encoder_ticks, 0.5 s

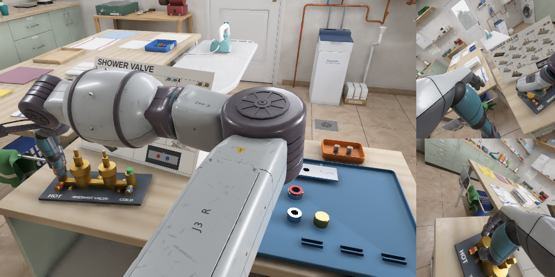R joints 137 19 -95 102 73 -59 46, 724 191 73, 1 -2 -100, 72 70 0, 29, tips 21 33 153, 33 82 155, 8 82 154. L joints 132 67 -57 113 81 -98 42, 673 349 315, 0 0 -100, -100 0 0, 119, tips 21 14 152, 30 -130 154, 6 -130 154. Torso joints 274. Camera 165 -341 547, 84 19 -51, 22 -98 -1
3604,2263,962,3206,2878,1380,2568,29,21,33,153,33,82,155,8,82,154,3554,2807,1398,3336,2965,932,2531,119,21,14,152,30,-130,154,6,-130,154,274

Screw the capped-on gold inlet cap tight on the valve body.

3584,2278,981,3176,2979,1432,2357,29,21,33,153,33,82,154,8,82,154,3555,2806,1398,3335,2965,931,2530,119,21,14,152,30,-130,154,6,-130,154,273
